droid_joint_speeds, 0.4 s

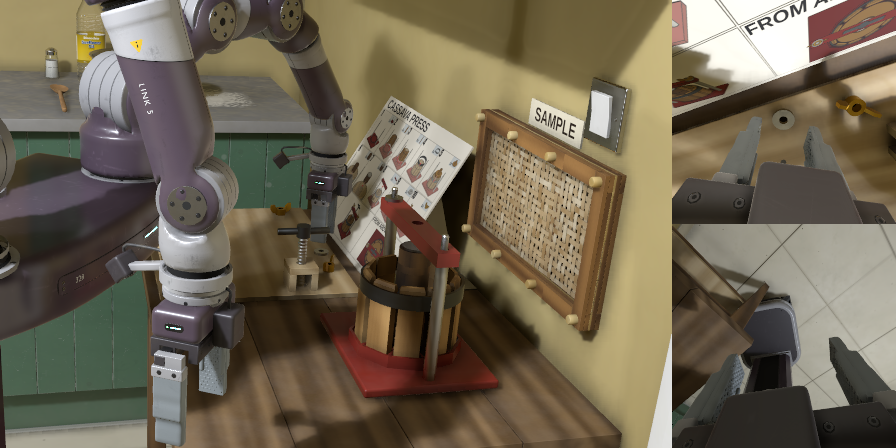R joints -7 -3 51 113 0 19 7, 311 -159 142, 0 0 -100, 0 -100 0, 94. L joints 70 53 24 66 0 38 -70, 223 645 54, 0 0 -100, 1 -100 0, 48. Torso joints 749. Base. Camera 630 -905 624, -23 92 -33, 96 26 7

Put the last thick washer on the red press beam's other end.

[0.00, 0.00, 0.00, 0.00, 0.00, 0.00, 0.00, 0.00, 0.00, 0.14, 0.00, -0.09, 0.00, -0.04, 0.00, 0.63, 0.000, 0.000, 0.000, 0.000]
